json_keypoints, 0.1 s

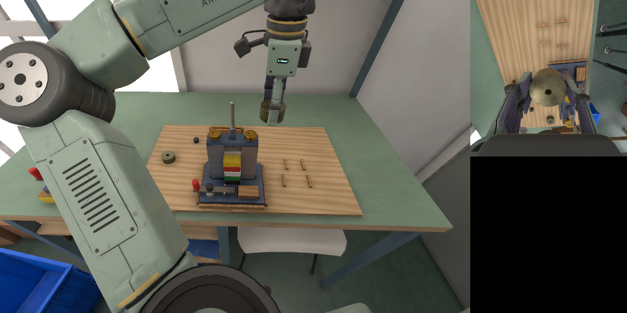R 565 -216 208, 0 -1 -100, -91 42 0, 54. Base. Head -17 47. Camera 232 -24 454, 65 -20 -73, -30 -95 0
{"arm": {"points": [564.9, -215.3, 327.9, 598.7, -231.9, 208.1, 531.3, -200.7, 207.8]}, "base": [0.0, 0.0, 0.000], "head": [-0.303, 0.816]}

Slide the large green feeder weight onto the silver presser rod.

{"arm": {"points": [559.5, -187.8, 376.7, 591.5, -194.1, 256.7, 527.8, -181.8, 256.7]}, "base": [0.0, -0.1, 0.000]}
